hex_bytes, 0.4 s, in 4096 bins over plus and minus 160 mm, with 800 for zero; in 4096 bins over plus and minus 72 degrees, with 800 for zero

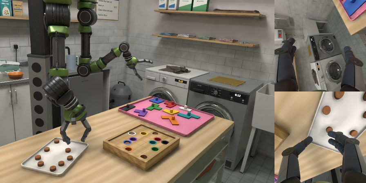R -223 489 874, 1 100 0, -97 1 -26, 41, tips 0 -30 145, 12 28 147, -12 29 146. L 89 354 1719, 90 44 3, -44 90 -1, 126, tips 0 75 145, 12 -74 147, -12 -74 147. Base. Camera 548, 2 29 96, 100 -7 0

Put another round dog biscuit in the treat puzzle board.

835893894802809831AA48008008008008008008008008008047FF7FE800800800000800800800800800800800800800800800800
